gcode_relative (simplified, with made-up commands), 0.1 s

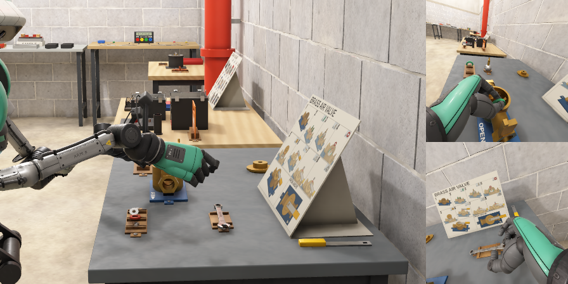R 545 -294 146, 40 69 -60, 86 -50 0, 22, tips 16 21 107, 17 72 107, 6 43 74, -10 40 66, -21 39 60. L 541 35 84, 77 -2 -64, -15 -98 -15, 0, tips 19 -39 124, 17 -56 126, 7 -45 63, -10 -43 56, -22 -41 51. Base. Camera 189 -1790 534, 25 95 -20, 97 -25 0

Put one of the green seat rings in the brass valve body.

T1 G91 G1 X0.0 Y0.0 Z0.0 A0.0 B0.0 C0.0 S22.0
T2 G91 G1 X-0.7 Y0.3 Z2.0
T2 M100 (thumb) -0.5 0.9 0.0
T2 M100 (index) -0.9 -0.2 -0.6
